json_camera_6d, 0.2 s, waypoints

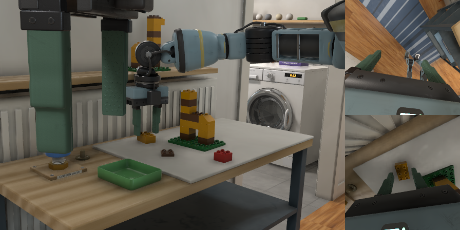R -72 41 1110, -3 98 20, 82 -9 57, 48. L -63 0 305, -3 98 20, 16 -19 97, 110. Base. Camera 1103, 3 -98 -20
{"right": {"position": [-0.072, 0.041, 1.110], "rotation": [-0.576, -0.182, 0.797, 0.817, -0.088, 0.570], "gripper": 0.048}, "left": {"position": [-0.063, 0.000, 0.305], "rotation": [-0.986, -0.058, 0.155, 0.163, -0.192, 0.968], "gripper": 0.110}, "base": [0.000, 0.000, 0.000]}

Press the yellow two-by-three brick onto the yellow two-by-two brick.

{"right": {"position": [-0.072, 0.052, 1.113], "rotation": [-0.580, -0.181, 0.794, 0.814, -0.089, 0.574], "gripper": 0.048}, "left": {"position": [-0.063, 0.000, 0.305], "rotation": [-0.986, -0.058, 0.155, 0.163, -0.192, 0.968], "gripper": 0.110}, "base": [0.000, 0.000, 0.000]}
